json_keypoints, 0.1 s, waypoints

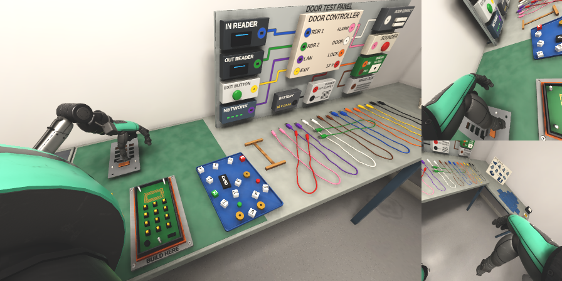R 288 -398 362, -1 1 -100, 94 -34 -1, 96, tips 15 -12 123, 21 106 124, 4 106 125, -13 107 122, -28 104 102. L 331 521 97, 0 -2 -100, -100 -1 0, 82, tips 15 3 124, 23 -94 126, 6 -95 125, -10 -41 66, -22 -40 59. Base. Camera 96 47 507, 64 43 -64, 54 -84 -3
{"right": {"points": [289.5, -398.9, 482.5, 233.8, -378.5, 363.1, 343.0, -417.5, 361.8], "thumb": [15.0, -12.0, 123.1], "index": [21.1, 105.7, 124.2], "middle": [4.0, 106.3, 125.3], "ring": [-12.5, 106.7, 121.6], "little": [-28.1, 104.4, 102.2]}, "left": {"points": [330.8, 523.6, 217.3, 279.7, 520.5, 97.4, 381.7, 521.3, 97.2], "thumb": [15.3, 2.8, 124.2], "index": [23.5, -93.8, 125.7], "middle": [6.3, -94.7, 125.5], "ring": [-10.1, -40.6, 65.7], "little": [-21.7, -39.6, 59.3]}, "base": [0.0, 0.0, 0.000]}

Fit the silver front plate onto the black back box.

{"right": {"points": [290.7, -398.3, 482.5, 234.3, -378.8, 363.4, 343.6, -417.3, 361.7]}, "left": {"points": [326.4, 529.1, 213.2, 277.5, 535.2, 93.0, 375.4, 516.3, 93.5], "thumb": [15.4, 0.1, 124.2], "index": [23.6, -94.3, 125.1], "middle": [6.3, -94.0, 125.5], "little": [-21.8, -39.7, 58.9]}, "base": [-0.1, 0.6, -0.001]}
